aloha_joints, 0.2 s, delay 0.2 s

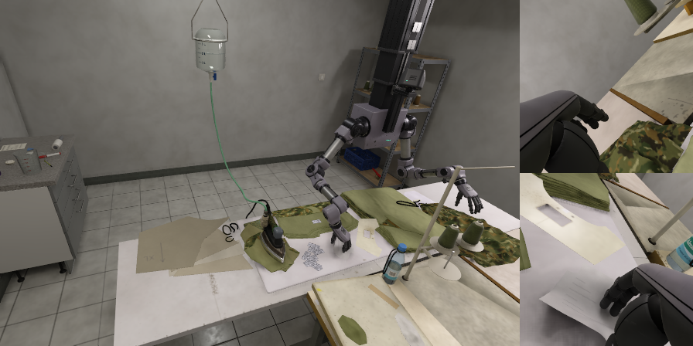R joints 0 42 87 66 -70 -50, 413 -467 807, -13 -5 -99, 70 70 -13, 49, tips 14 15 126, 23 79 125, 5 79 125, -14 81 121, -35 81 110. L joints 8 10 116 15 -70 -10, 548 293 979, 30 3 -95, -93 24 -28, 96, tips 15 12 123, 26 -105 124, 5 -106 125, -16 -106 122, -40 -102 103. Torso joints 504. Base. Camera 1283 -1391 1890, -79 37 -50, 39 92 7
[0.135, 0.177, 2.026, 0.257, -1.217, -0.173, 1.00, 0.015, 0.012, 0.123, 0.026, -0.105, 0.124, 0.005, -0.106, 0.125, -0.016, -0.106, 0.122, -0.040, -0.102, 0.103, 0.001, 0.733, 1.527, 1.155, -1.228, -0.869, 0.52, 0.014, 0.015, 0.126, 0.023, 0.079, 0.125, 0.005, 0.079, 0.125, -0.014, 0.081, 0.121, -0.035, 0.081, 0.110, 0.504, 0.000, 0.000, 0.000]

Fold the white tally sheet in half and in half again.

[0.136, 0.178, 2.026, 0.257, -1.218, -0.173, 1.00, 0.015, 0.012, 0.123, 0.026, -0.105, 0.124, 0.005, -0.106, 0.125, -0.016, -0.106, 0.122, -0.040, -0.102, 0.103, 0.003, 0.729, 1.522, 1.147, -1.230, -0.869, 0.02, 0.021, 0.066, 0.110, 0.023, 0.080, 0.126, 0.005, 0.081, 0.125, -0.013, 0.080, 0.121, -0.035, 0.081, 0.110, 0.504, 0.000, 0.000, 0.000]
